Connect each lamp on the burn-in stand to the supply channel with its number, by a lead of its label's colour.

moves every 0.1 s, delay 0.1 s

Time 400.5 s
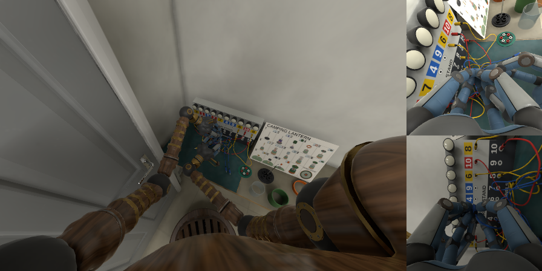C554 R526693380564502577445570544022t500478678i520500677m500520677r480500677e552675252 L528689389574567495523468408000t500512679i508502680m499492682r488497679e451657292 E490554

Rt500503499i495500498m500495498r504500498
Rt500508496i488500494m500486492r510500494
Rt500516491i478500486m500477485r521500487
Rm500479486 Li454498457
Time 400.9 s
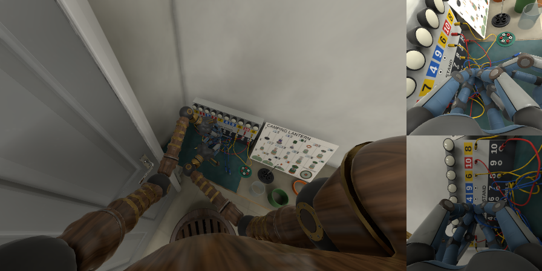C554 R526693380564502577445570544008t500486674i511500673m500513674r489500672e552675252 L528689389574567495523467408000t500512679i508502680m499492682r488498679e451657293 E490554

Ri482501488r517501489
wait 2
Rm501480487
hold
Rr517501489
Rt500509495
hold
Ri481501488
Rt500509494m500479485r518501488
Lt500468476i454498458m501549457r543502463
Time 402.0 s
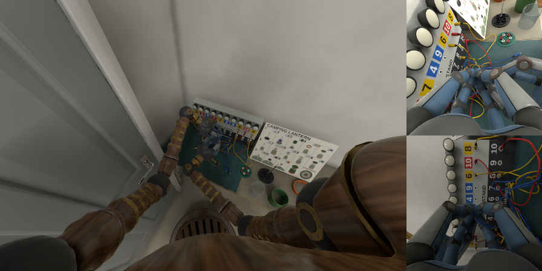C554 R526693380564502577445570544001t500491673i510499673m500511674r490499672e552675252 L528689389574567495523467408000t500512679i508502680m499492681r488498679e451657292 E490554

Ri481501487m500479486 Lt500476483i466498471m501536470r533502474
Lt500494494i491498489m501510489r511502491
Lt500507499i510498498m501489497r493502499
Rt500510494 L500500499500500500500t500509500i512499499m500488498r491502500
Lt500509501r492502502
